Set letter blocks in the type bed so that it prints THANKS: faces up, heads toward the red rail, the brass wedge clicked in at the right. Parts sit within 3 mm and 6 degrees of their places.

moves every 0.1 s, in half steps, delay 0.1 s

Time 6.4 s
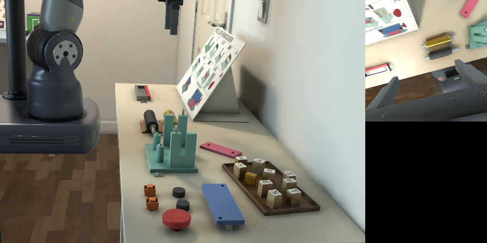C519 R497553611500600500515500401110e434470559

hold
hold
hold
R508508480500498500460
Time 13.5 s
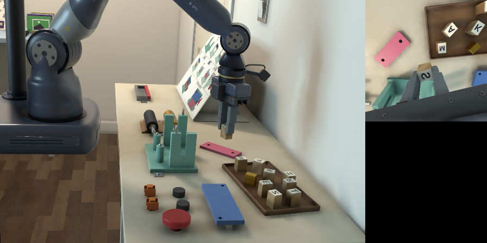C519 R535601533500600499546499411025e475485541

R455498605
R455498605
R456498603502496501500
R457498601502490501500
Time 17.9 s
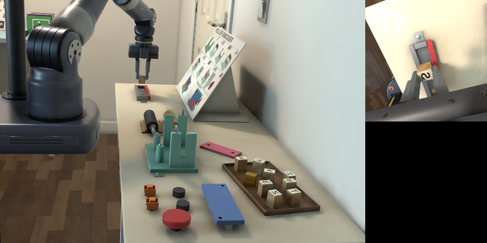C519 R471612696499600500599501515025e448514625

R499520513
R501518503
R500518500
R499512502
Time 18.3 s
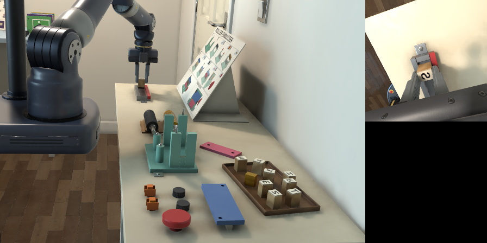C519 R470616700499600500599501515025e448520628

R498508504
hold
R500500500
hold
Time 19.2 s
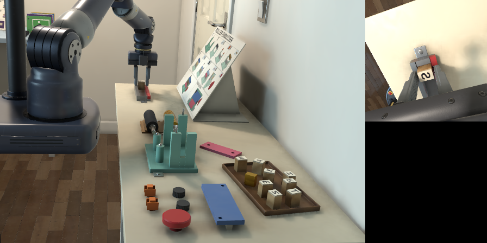C519 R470619701500600500599500515037e448522629

hold
hold
R502476496
R504452491500500500494
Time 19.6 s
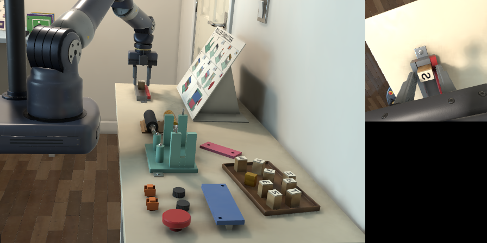C519 R470618701500600500599500515040e448522629

R515442463500502500500
R530450432
R542462411500504500500
R544478403500506500500
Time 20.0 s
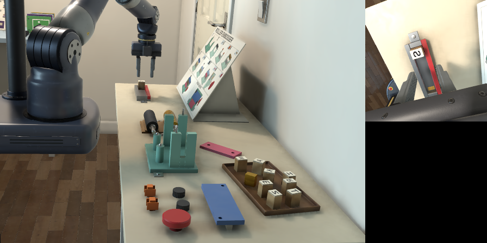C519 R475607691500600500599500514040e449511623

R547488396500506500500
R547494396500506500500
R548498398498506499500
R548498398498506499500
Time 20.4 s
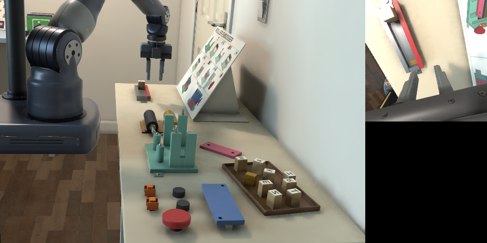C519 R485605669500600501600500509034e453498610

R548498397500508500500
R547498394500508500500
R546498398498506499500
R548498398498506499500
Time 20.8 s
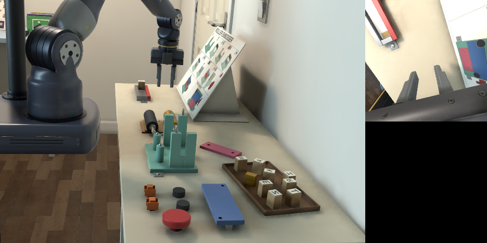C519 R496605647500600501600500504034e458491598

R548498398498508499500
R546498398500508500500
R547498396500508500500
R548500398498506499500
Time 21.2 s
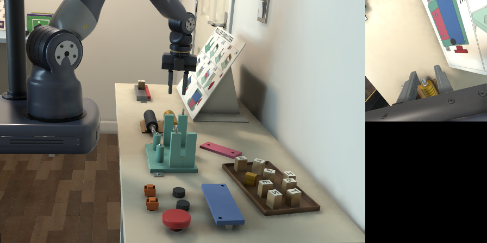C519 R506605625499600501600501498034e462486587

R548498398498506499500
R546498398500508500500
R547500394500508500500
R548500397498506499500
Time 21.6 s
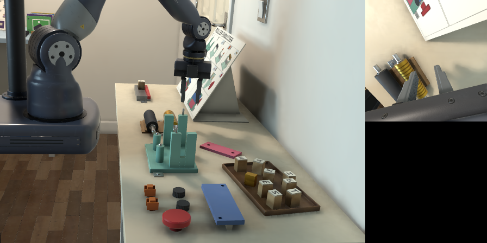C519 R516605602499600501600501493034e467484576

R548498398498506499500
R548498397499508497500
R548498397499508497500
R548498397498506499500
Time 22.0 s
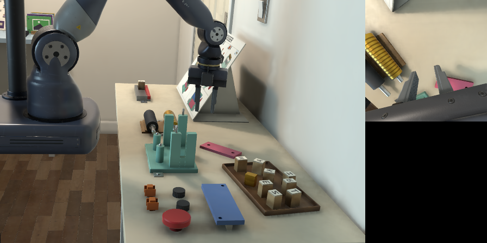C519 R527605580500600500599500488034e472484565

R547500396500506500500
R546500398500508500500
R548498398498508499500
R548500398498506499500
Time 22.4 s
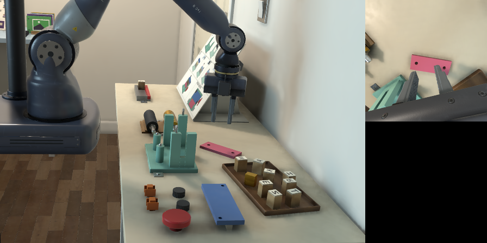C519 R537605557500600501598501482034e477487555

R545500400498506499500
R545500400498508499500
R548500398500508500500
R545500400500506500500
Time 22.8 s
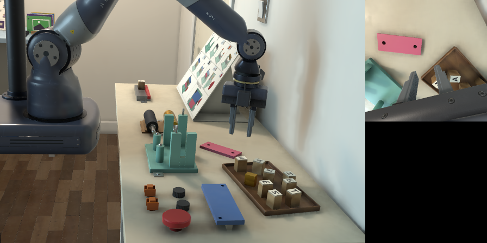C519 R548605535500600500597500477034e483492544

R545504400498506499500
R544510403498506499500
R538516418
R529520434501504498500
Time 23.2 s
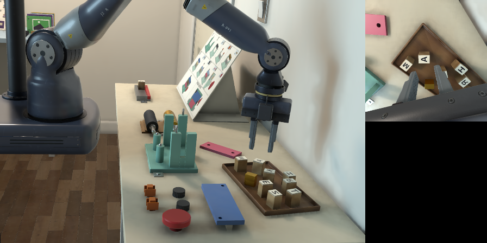C519 R558607513499600500596501473034e490500533

R519524458
R509524478
R503514493498500499500
R499502497
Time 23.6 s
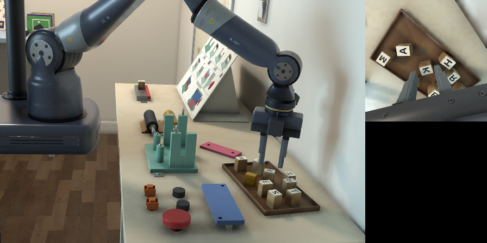C519 R561612505499600501596501472034e494507527

hold
hold
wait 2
R499498502
R498498504
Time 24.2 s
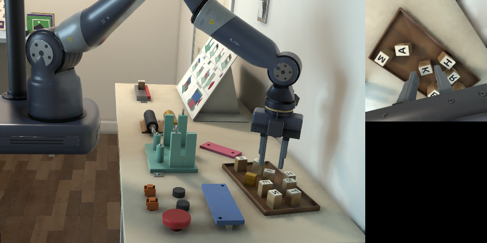C519 R561612505500600500596500472034e495508527

hold
hold
hold
R498516499
R498532499
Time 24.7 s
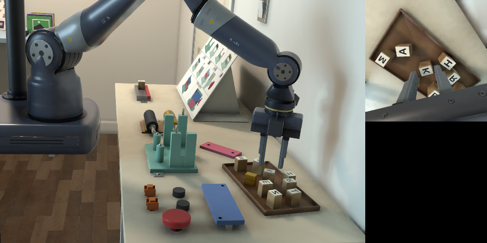C519 R562612506500600500596500472034e495507528

R497532501
R497524501
R498514499
R498504499
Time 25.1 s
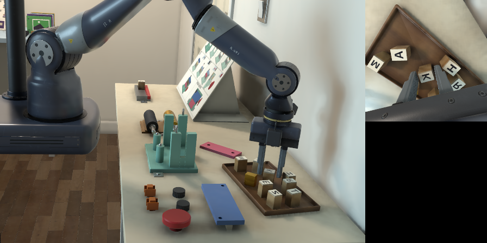C519 R561619506500600500596500472034e497511527

hold
hold
R497498501500500500466
hold
hold
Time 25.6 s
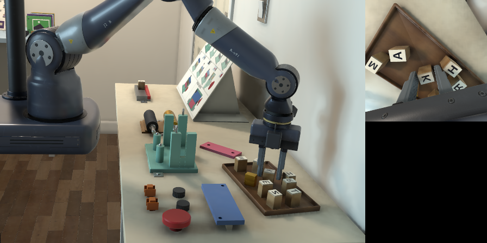C519 R561620506500600500596500472030e497511527

hold
hold
hold
R500476500
R498450504
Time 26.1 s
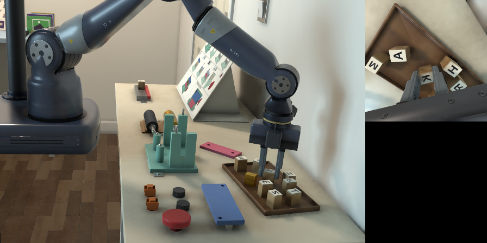C519 R561620506500600500596500472025e497511527

R491430518500502500500
R479424537500506500500
R467436564500514500500
R456462588500524500500
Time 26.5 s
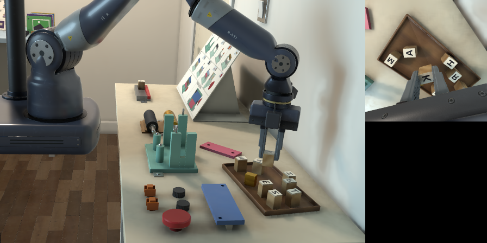C519 R560606510500600500595500470025e491502530

R452482597500534500500
R450488603502542501500
R450494601502544501500
R451498599500544500500
